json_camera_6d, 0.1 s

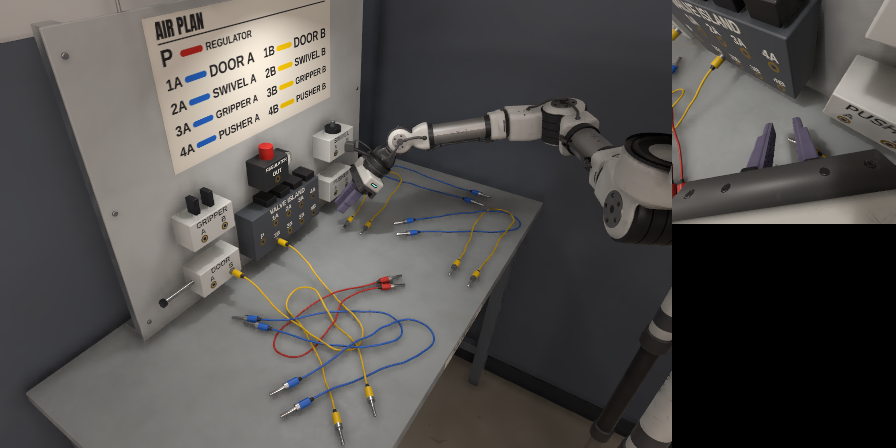R 14 -50 1228, -64 69 34, -18 -56 81, 25. Base. Camera 1576, 0 -82 -57
{"arm": {"position": [0.014, -0.050, 1.228], "rotation": [-0.750, -0.454, -0.481, -0.181, -0.559, 0.809], "gripper": 0.025}, "base": [0.000, 0.000, 0.000]}

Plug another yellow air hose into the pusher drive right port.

{"arm": {"position": [0.044, -0.062, 1.265], "rotation": [-0.703, -0.362, -0.612, -0.389, -0.524, 0.758], "gripper": 0.025}, "base": [0.000, 0.000, 0.000]}
